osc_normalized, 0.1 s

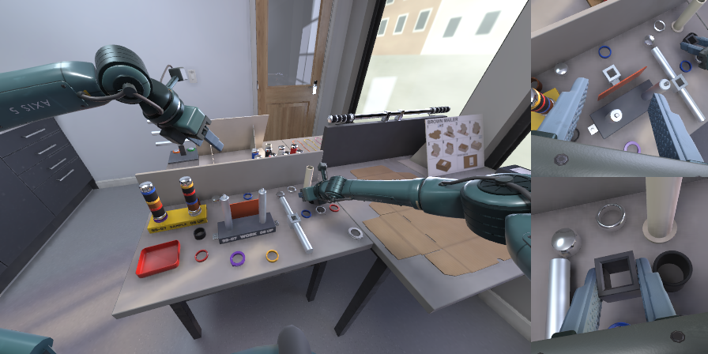R 695 -80 64, 66 33 -67, 44 -90 -1, 32. L 517 209 345, 61 -22 -76, -34 -94 0, 58. Base. Head 7 34. Camera 117 11 525, 82 10 -56, 13 -99 0

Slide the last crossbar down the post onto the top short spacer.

[-0.042, -0.034, 0.158, 0.000, 0.000, 0.000, 0.98, 0.020, -0.141, -0.068, -0.005, -0.012, 0.078, -0.05, 0.000, 0.000, 0.000, 0.000, 0.000]
